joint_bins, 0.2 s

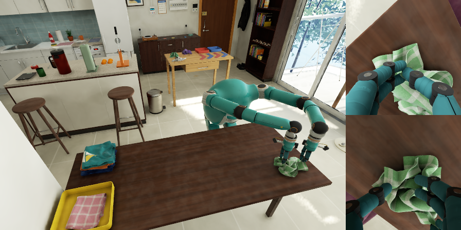R joints 134 16 -88 33 101 -88 -94, 661 51 76, 10 -1 -99, -75 66 -9, 34, tips 0 -26 145, 12 25 147, -12 25 146. L joints 122 53 -78 61 -82 85 -7, 684 179 63, 9 -9 -99, 74 -66 13, 0, tips 0 6 146, 12 -3 147, -12 -3 147. Torso joints 315. Base. Camera 1253 -731 959, -81 14 -58, 20 98 -5

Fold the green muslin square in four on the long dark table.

134 139 124 148 136 123 145 69 128 128 128 128 128 128 128 128 128 128 128 128 128 128 128 128 0 128 128 128 128 128 128 128 128 128 128 128 128 128
